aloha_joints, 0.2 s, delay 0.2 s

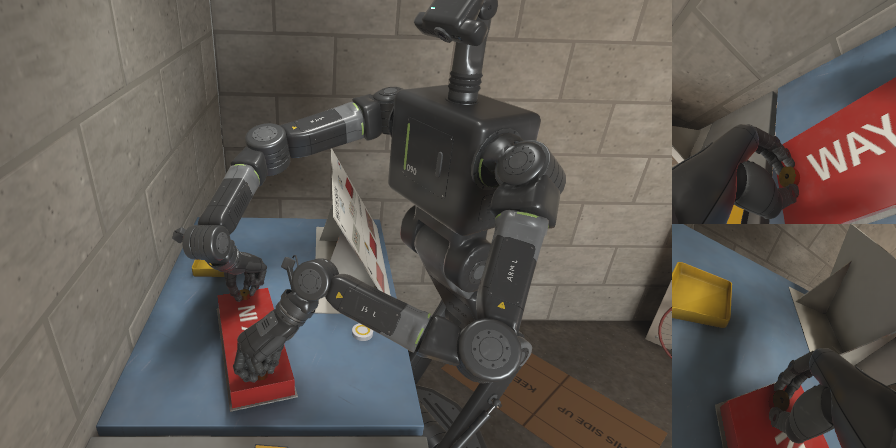R joints 79 10 -102 56 100 -108 -162, 457 -126 62, 0 -1 -100, -87 -50 0, 18, tips 16 30 124, 24 63 125, 6 63 125, -10 42 56, -22 41 51. L joints 41 30 -53 102 23 -77 48, 506 119 63, 0 0 -100, -100 9 0, 17, tips 15 -30 124, 25 -62 125, 6 -63 125, -10 -43 56, -22 -42 51. Torso joints 386. Base. Camera 707 760 750, -42 -77 -49, -88 47 3
[0.712, 0.524, -0.929, 1.780, 0.396, -1.352, 0.841, 0.18, 0.015, -0.030, 0.124, 0.025, -0.062, 0.125, 0.006, -0.063, 0.125, -0.010, -0.043, 0.056, -0.022, -0.042, 0.051, 1.380, 0.171, -1.787, 0.980, 1.742, -1.880, -2.827, 0.18, 0.016, 0.030, 0.124, 0.024, 0.063, 0.125, 0.006, 0.063, 0.125, -0.010, 0.042, 0.056, -0.022, 0.041, 0.051, 0.386, 0.000, 0.000, 0.000]

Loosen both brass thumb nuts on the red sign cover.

[0.715, 0.530, -0.928, 1.775, 0.410, -1.338, 0.821, 0.19, 0.015, -0.029, 0.124, 0.024, -0.064, 0.125, 0.006, -0.064, 0.125, -0.010, -0.043, 0.056, -0.021, -0.042, 0.051, 1.380, 0.171, -1.784, 0.973, 1.748, -1.882, -2.815, 0.19, 0.015, 0.029, 0.124, 0.024, 0.064, 0.125, 0.006, 0.064, 0.125, -0.010, 0.041, 0.056, -0.022, 0.040, 0.051, 0.386, 0.000, 0.000, 0.000]
